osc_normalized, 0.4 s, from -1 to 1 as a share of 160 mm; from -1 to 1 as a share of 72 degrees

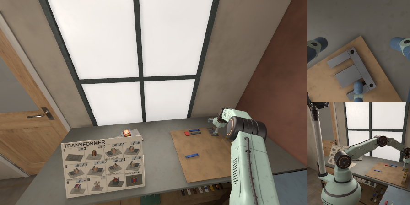R 646 -441 52, 36 -24 -90, -85 -49 -21, 107, tips 0 -62 146, 54 31 146, -52 29 146. Base. Camera 57 198 734, 84 -11 -53, -13 -99 0

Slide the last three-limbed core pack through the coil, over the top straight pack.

[-0.121, 0.080, 0.002, 0.000, 0.000, 0.000, -0.52, 0.000, 0.000, 0.000, 0.000, 0.000, 0.000, 0.007, 0.000, 0.001, 0.000, 0.000, 0.000]
